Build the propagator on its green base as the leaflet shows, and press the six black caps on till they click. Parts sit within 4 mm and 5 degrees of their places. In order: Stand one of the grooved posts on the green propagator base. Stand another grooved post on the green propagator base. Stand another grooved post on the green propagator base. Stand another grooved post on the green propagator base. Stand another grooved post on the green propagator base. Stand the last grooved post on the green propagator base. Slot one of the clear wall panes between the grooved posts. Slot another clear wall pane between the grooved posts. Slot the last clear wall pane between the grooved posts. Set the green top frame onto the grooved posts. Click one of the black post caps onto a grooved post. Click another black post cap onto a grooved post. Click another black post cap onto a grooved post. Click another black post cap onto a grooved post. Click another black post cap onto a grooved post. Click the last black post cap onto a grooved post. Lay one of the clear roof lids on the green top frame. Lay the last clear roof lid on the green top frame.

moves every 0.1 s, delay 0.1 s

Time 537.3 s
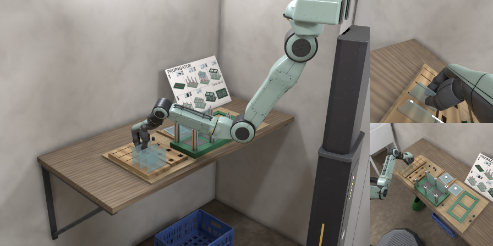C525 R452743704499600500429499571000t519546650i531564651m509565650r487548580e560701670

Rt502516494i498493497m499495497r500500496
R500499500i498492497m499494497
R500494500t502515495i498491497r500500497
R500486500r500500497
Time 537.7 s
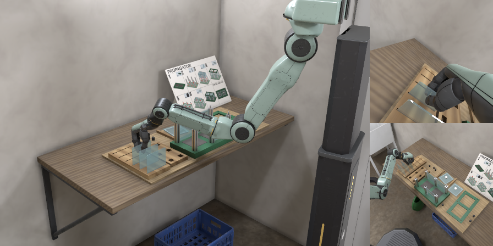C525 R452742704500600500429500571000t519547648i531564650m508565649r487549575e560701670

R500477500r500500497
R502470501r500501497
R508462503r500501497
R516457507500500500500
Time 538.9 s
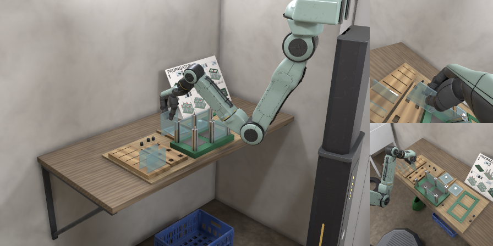C525 R486708720497600502429497571000t519547648i531564650m508565649r487552568e572706675

R548488523500500500500
R547489523
R544490522
R541491520501501499500
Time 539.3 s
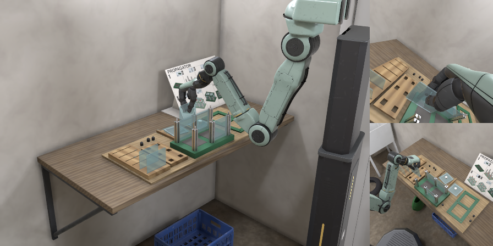C525 R506703730496600502429496570000t519547648i531564650m508565649r487552568e582708677

R536494517
R530499514
R521507510500500500500
R512513506
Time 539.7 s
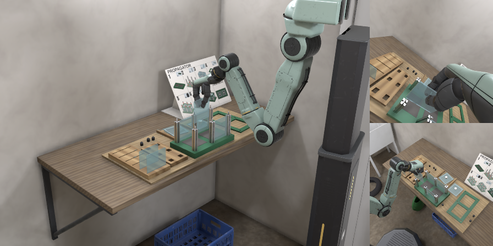C525 R522702737496600503429495571000t519547648i531564650m508565650r487552568e590710677

R506511503
R502508500
R500504500
R500502500
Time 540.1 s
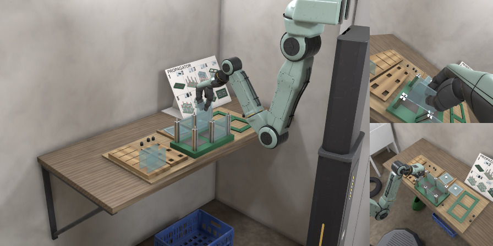C525 R523706738496600503429495571000t519547648i531564650m508565650r487552568e593711675

R500501500
hold
hold
R499501501501503499500
R498502501502505499500
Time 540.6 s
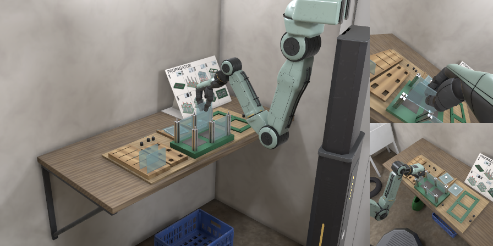C525 R523706738496600503430495571000t519547648i531564650m508565650r487552568e593711675

R499503500501504500500
R500505500
R500507500500500500500
R500508500
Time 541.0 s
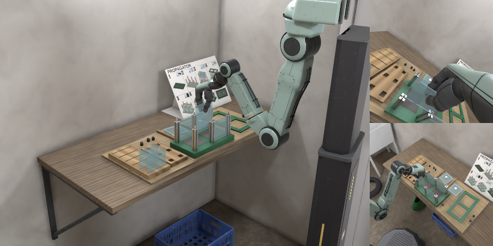C525 R523708738497600505433495574000t519547648i531564650m508565650r487552568e594711673

R500506500
R500504500t502515495i498491496
hold
hold
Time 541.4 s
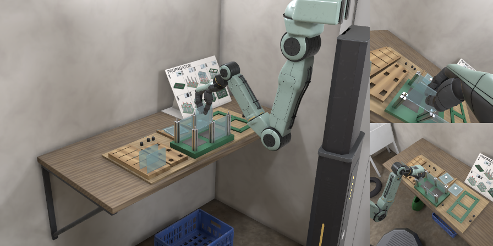C525 R523711738497600505433495574000t519547648i531563650m508565650r487552568e595712672

hold
R500504500
R500510500
R500516500
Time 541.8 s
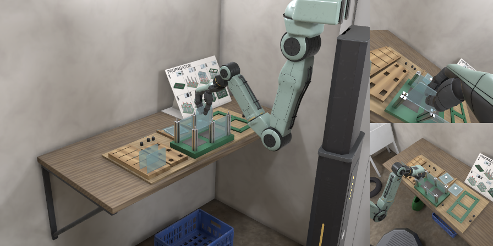C525 R523712738497600505433495574000t519547648i531563650m508565650r487552568e596712671

R500520500
R500524500
R500526500
R500527500
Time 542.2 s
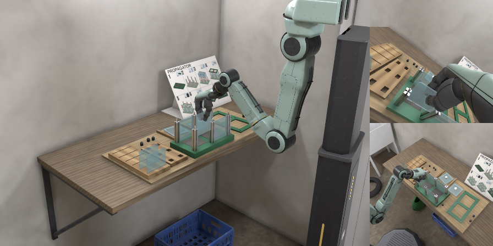C525 R523722738497600505433495574000t519547648i531563650m508565650r487552568e601713666

R501526500
R501523500
R500519499
R500514500
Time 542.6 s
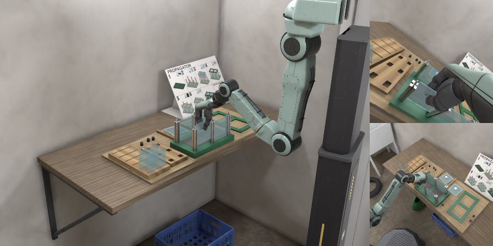C525 R523732739497600505433495574000t519547648i531563650m508565650r487552568e605713662

R500511500t501511496i498493498m500495498
R500506500t500504499i499498499m500498499
R500503500t500499500i500500499m500501500
Ri500501500
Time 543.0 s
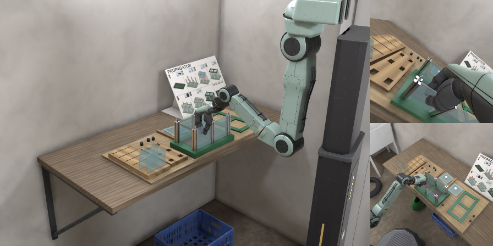C525 R523736739497600505433495574000t519547649i531564650m508566650r487552568e606713662

Rt500499500i500501500m500501500
Ri500501500m500501500
Rt500497500i500503500m500503500
Rt501493500i500508500m500506500r500498503
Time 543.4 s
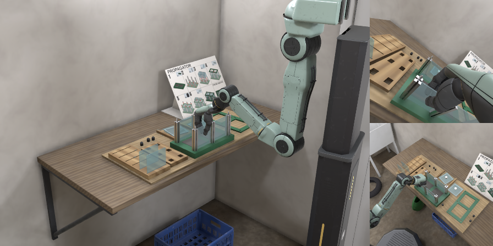C525 R523737739497600505433495574002t519545649i531566650m508567650r487552568e606713661

Rt501494500r500497507
Rr500497508
R500499500r500499507
R500496500r500500505
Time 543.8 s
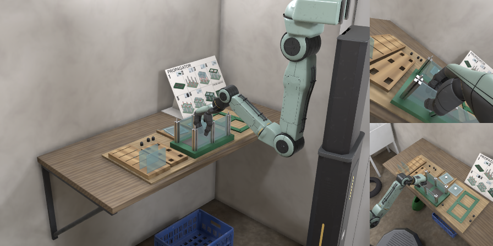C525 R523737738497600505433495574015t519539649i531573650m508573650r487549575e606713661

R500492500r500500503
R500488500
R500483500
R500479500
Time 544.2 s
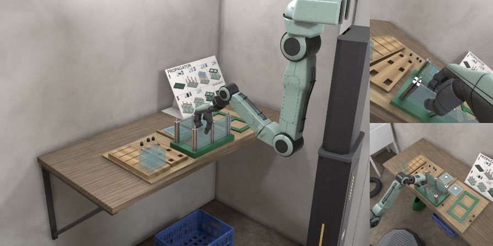C525 R523734738497600505433494574015t519539649i531573650m508573650r487549579e605713662

R500478500
R499479500
R499482500
R500486500
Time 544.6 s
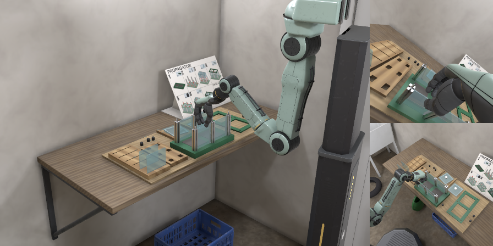C525 R523723738497600505433494574015t519539649i531573650m508573650r487549579e601713666

R500489500
R500494500
hold
hold
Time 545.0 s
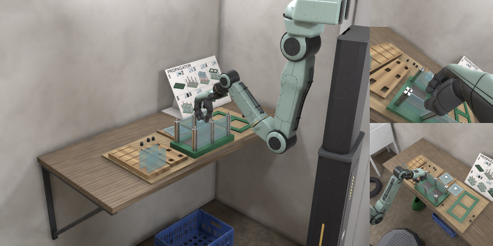C525 R523719738497600505433494574015t519539649i531573650m508573650r487549579e600712667

B499500500
B493500500
B481500500
B468500500
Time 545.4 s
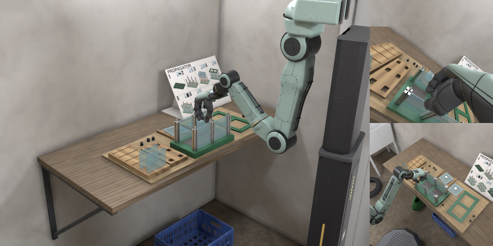C525 R524720738498600505433495574015t519539649i531573650m508573650r487549579e603712666

B458500500
B451500500
B448500500
B451500500
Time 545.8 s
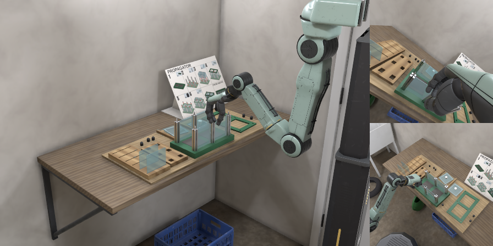C525 R542719728497600505433495574015t519539649i531573650m508573650r487549579e621712655

B457500500
B465500500
B477500500
B491500500
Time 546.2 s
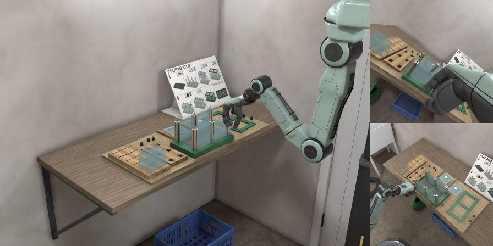C525 R557719719497600505433494574015t519539649i531573650m508573650r487549579e634712647

hold
hold
R491501499 B500500500
R486500495
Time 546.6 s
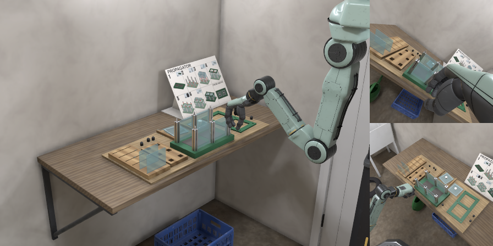C525 R557720719497600505433495574015t519539649i531573650m508573650r487549579e634712647

R478500492501499499500
R468501492
R458503490500500499500
R453503489500499499500
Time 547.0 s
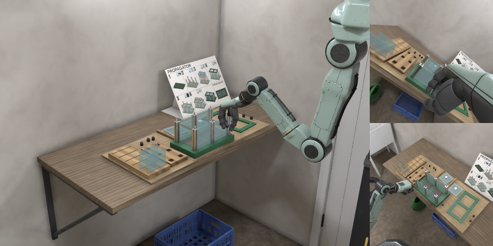C525 R545720715499600505433495574015t519539649i531573650m508573650r487549579e626711651

R452502487501499498500
R451501486
R450502486500499499500
R449503487500499499500
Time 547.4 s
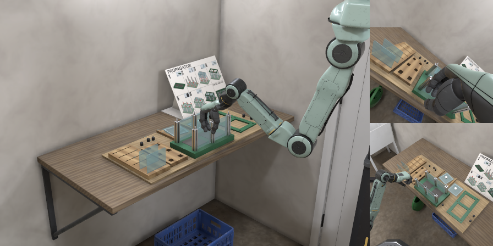C525 R524721709502600506432497573015t519539649i531573650m508573650r487549579e611707655

R449502488501499499500
R450502488501499499500
R450502487500499499500
R450502487500499499500
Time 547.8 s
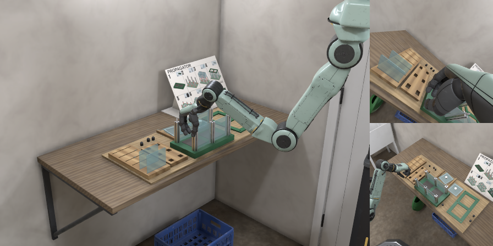C525 R504723705505600507431498573015t519539649i531573650m508573650r487549579e599702656

R450502488501499499500
R451502488
R455502488501499500500
R459502490501499500500
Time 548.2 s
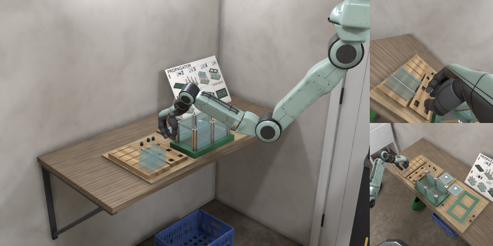C525 R482724699507599507430500572015t519539649i531573650m508573650r487549579e582692656

R465505491500499500500
R472509493500499500500
R482513496
R491515499
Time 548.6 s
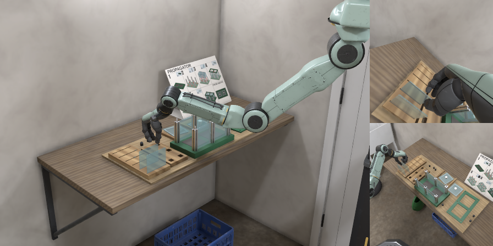C525 R466726694510599508430501571015t519539649i531573650m508573650r487549579e569681655

R497513500
R499508501
R500504501500500500500
hold
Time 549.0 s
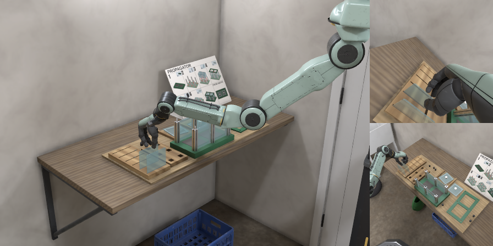C525 R464732694509599508429501571015t519539649i531573650m508573650r487549579e567679655

hold
hold
R497500503
R494501506501500501500
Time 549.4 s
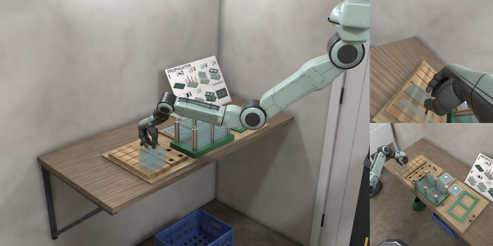C525 R463732694509599508429501571015t519539649i531573650m508573650r487549579e567679655

R495510505
R499521502
R500522500
R500518500
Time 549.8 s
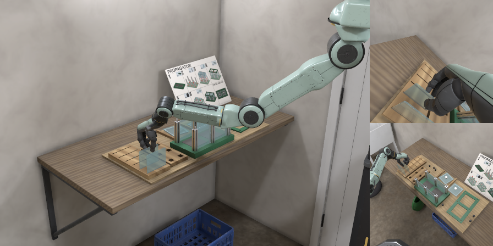C525 R462739696509599509429500571015t519539649i531573650m508573650r487549579e566677656

R500513500
R500509500
hold
R500501500
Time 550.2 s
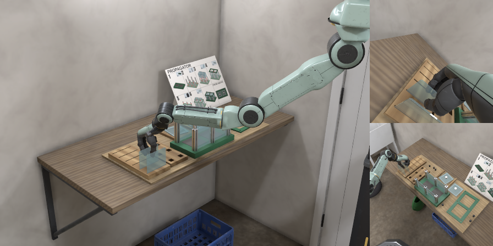C525 R462743696509599509429500571015t519539649i531573650m508573650r487549579e565677656

hold
hold
R499499500499500500500t500502500i500498500m500498500
Rt500505500i500495500m500495500
Rt500505500i500495500m500495500
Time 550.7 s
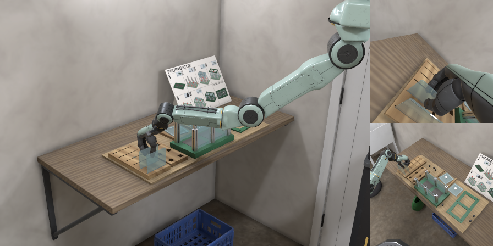C525 R461743696508599508429500571011t520541649i531571650m508571650r487549579e565677656

Rt500505500i499494500m500495500
R500500499t500504500i499494500m500495500
Rt500504500i500494500m500495500
Rt500501500i500497500m500498500
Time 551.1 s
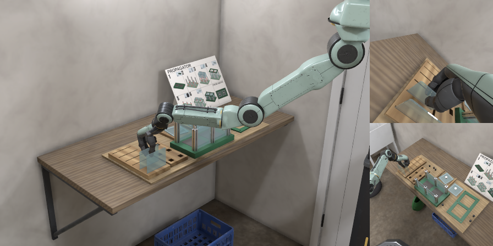C525 R461743696508599508429500571001t520545649i531565651m508565650r487549579e565677656

Rt501506497i499497498m500498498
R500500500t501513495i498495497m500496497r500500497
R500494500t502516494i498494497m499494497
R501487500500499500500i499493497r500500496
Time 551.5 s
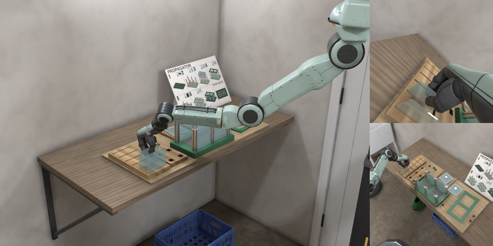C525 R461743696509599508429500571000t520547648i530564650m508564649r487549577e565677656

R501480500500498500500r500500497
R501475501500496500500m500494497r500500497
R502472503500490500500r500500497
R505473505500485500500r500501497
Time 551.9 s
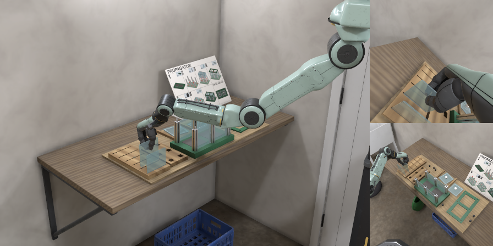C525 R462732696507599509424500565000t520547648i531564650m508564650r487549573e568679657

R509474509500483500500r500501497
R512475513500481500500
R514478515499481500500r500501497
R516481517499482501500
